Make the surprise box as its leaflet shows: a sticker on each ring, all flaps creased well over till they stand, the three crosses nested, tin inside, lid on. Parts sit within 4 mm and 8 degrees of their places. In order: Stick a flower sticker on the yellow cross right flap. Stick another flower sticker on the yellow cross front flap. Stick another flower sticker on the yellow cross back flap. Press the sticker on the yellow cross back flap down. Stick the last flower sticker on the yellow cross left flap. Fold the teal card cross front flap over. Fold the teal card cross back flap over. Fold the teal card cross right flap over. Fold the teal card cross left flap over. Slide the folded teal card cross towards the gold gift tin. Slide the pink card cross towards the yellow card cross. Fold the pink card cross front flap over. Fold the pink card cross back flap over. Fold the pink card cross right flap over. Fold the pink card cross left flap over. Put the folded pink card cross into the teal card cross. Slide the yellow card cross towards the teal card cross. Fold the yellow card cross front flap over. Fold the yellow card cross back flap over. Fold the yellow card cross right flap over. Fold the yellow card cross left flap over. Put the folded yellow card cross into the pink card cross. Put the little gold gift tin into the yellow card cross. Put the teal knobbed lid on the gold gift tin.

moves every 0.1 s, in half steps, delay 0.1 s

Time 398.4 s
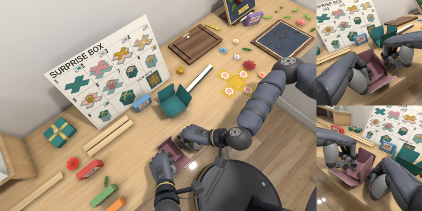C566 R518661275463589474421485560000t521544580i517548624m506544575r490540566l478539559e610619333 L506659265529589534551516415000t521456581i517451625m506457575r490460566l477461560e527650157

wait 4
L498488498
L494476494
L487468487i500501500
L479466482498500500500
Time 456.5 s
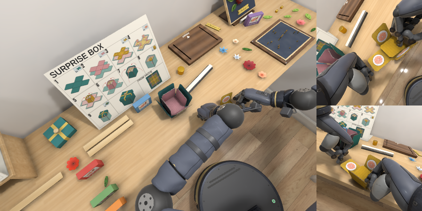C566 R578660316457589484436483575000t520543581i517548625m506544574r490540566l478538560e692607320 L549660301508597476523474406000t521456581i517453624m506457575r490460566l477461560e494615232

Ri498509501 L498502502
R504514502498506498500i498505501 L493504513500506500500
R506504504498518498500 L482506527504516498500
R508498505498518498500i499502500 L480504530504518498500
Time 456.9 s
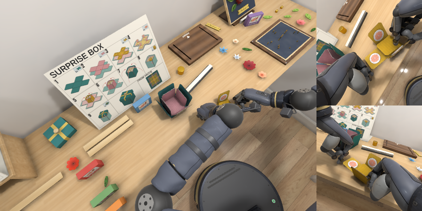C566 R578660316457589484438483576000t521544580i516556627m506544574r490540566l478538560e692607320 L549661302508597475522474406000t521456581i517453624m506457575r490460566l477461560e494614232

R509494507500510498500i499499500 L489502515
R511494509i500496499 L502500504
R511496511i501493498 L510500503
R507498512i501491498 L512490505506500496500
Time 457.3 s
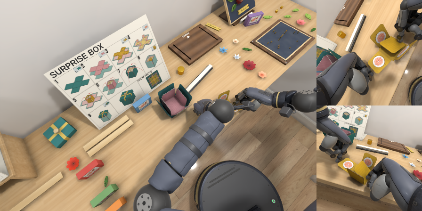C566 R580659318457589488444484582000t521544580i516556627m506544574r490540566l478538560e693608319 L546661306507597476514476404000t521456581i517453624m506457575r490460566l477461560e493614232

R501500508i501496499 L512474503513502487500
R496500504i500498500 L514466503513506487500
Ri500498500 L521464509502514494500
Ri500499500 L527468514494518502500e511476539
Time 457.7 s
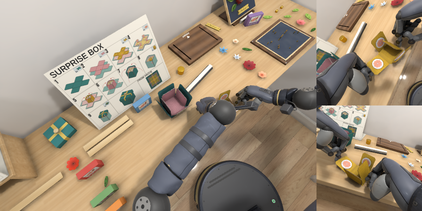C566 R580659320457589488444484582000t521544580i517549625m506544574r490540566l478538560e694607319 L549656307513598483510482402000t521456581i517453624m506457575r490460566l477461560e492614230

R502502502i500499500 L531474516492516507500
L537480515494512506500
L539484517496510506500i500498501
L539492517496508504500
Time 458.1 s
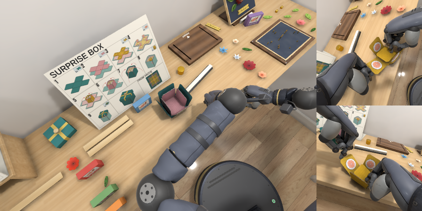C566 R580659320457589488444484582000t521544580i517547624m506544574r490540566l478538560e694607319 L556650310507597477499477403000t521456581i517453624m506457575r490460566l477461560e496610240

L539498517
L531506512506496496500
L512512503517490489500
L500512496523488484500
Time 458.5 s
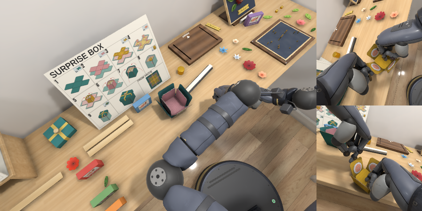C566 R580659320457589488444484582000t521544580i517547624m506544574r490540566l478538560e694607319 L564650314506597477497477403000t521456581i517451625m506457575r490460566l477461560e501610246

L496510494519488485500i499500500
Ri500501500 L498510496515490487500i500501500
L500512498515490487500
R502502500i500499500 L500512498515490487500
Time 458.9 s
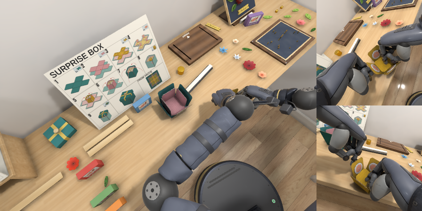C566 R580659320457589488444484582000t521544580i517547624m506544574r490540566l478538560e694607319 L564652314519598494505493400000t521455581i517452625m506457575r490460566l477461560e497617236

R504504500i500501501 L500508496513492487500
R504508502i500500501 L502506498513492487500
R506510504i500502500 L502506500515492489500e494516470
R506512504 L504506500515492489500
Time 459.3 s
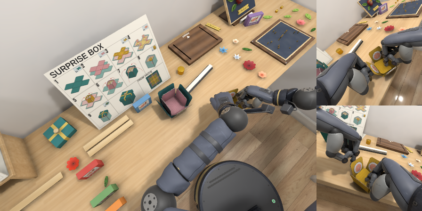C566 R581659320456589488444484581000t521544580i518547624m506544574r490540566l478538560e695607318 L565654314529596506512503401000t521455581i517452625m506457575r490460566l477461560e496622229

R506512502i499504502 L502506500513490489500
R506512502i498507502 L504506500513490487500
R506514502i499502501 L504506500515490487500
R508514503i499505501 L506508502511492491500
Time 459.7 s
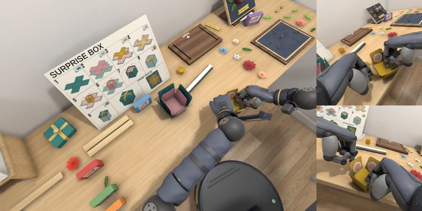C566 R582660321456589488444483581000t521544580i517547624m506544574r490540566l478538560e696607318 L566655314536592517518511402000t521455581i517452625m506457575r490460566l477461560e497626224

R512514505i499501500 L512508505
R510514505i499505501 L517510509
Ri499506502 L517514509
Ri500499500 L515516507
